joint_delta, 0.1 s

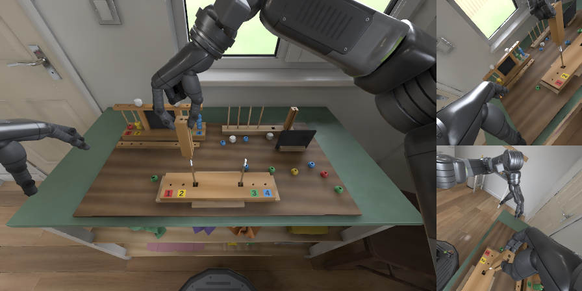R joints 118 17 -78 86 124 -74 -13, 412 75 292, -13 0 -99, -1 100 0, 18, tips 15 30 124, 23 64 125, 6 63 125, -10 43 56, -22 42 51. L joints 110 93 -66 133 97 -82 27, 355 333 223, 0 0 -100, -97 26 0, 96, tips 15 12 123, 21 -106 124, 4 -106 125, -13 -107 122, -28 -104 102. Torso joints 184. Base. Head 0 37. Camera 160 2 487, 69 0 -72, 0 -100 0

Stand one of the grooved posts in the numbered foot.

R499499500499500499498485t502520493i500491497m500491496r500500500l500500500 L500500500500500500500500 B500500500
